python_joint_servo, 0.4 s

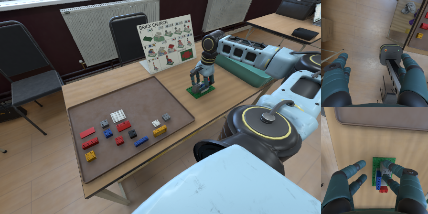R joints 83 104 -87 100 89 -84 4, 341 -565 111, 3 -3 -100, 99 -13 3, 36, tips 19 -26 131, 19 26 131, -19 26 131, -19 -26 131. L joints 142 71 -116 107 -67 108 -54, 397 338 315, 0 0 -100, 0 -100 0, 112, tips 19 66 131, 19 -66 131, -19 -66 131, -19 66 131. Torso joints 660. Head -44 50. Camera 107 -54 555, 46 -45 -77, -70 -72 0
right.servo_j([1.452, 1.811, -1.524, 1.742, 1.558, -1.465, 0.069])
right.gripper.move(0.036)
right.move_thumb(0.019, -0.026, 0.131)
right.move_index(0.019, 0.026, 0.131)
right.move_middle(-0.019, 0.026, 0.131)
right.move_ring(-0.019, -0.026, 0.131)
left.servo_j([2.483, 1.235, -2.021, 1.870, -1.172, 1.888, -0.937])
left.gripper.move(0.112)
left.move_thumb(0.019, 0.066, 0.131)
left.move_index(0.019, -0.066, 0.131)
left.move_middle(-0.019, -0.066, 0.131)
left.move_ring(-0.019, 0.066, 0.131)
torso.move(0.660)
head.move(-0.769, 0.873)

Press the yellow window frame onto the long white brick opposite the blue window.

right.servo_j([1.403, 1.816, -1.517, 2.113, 1.531, -1.442, 0.479])
left.servo_j([2.483, 1.235, -2.021, 1.871, -1.172, 1.887, -0.937])
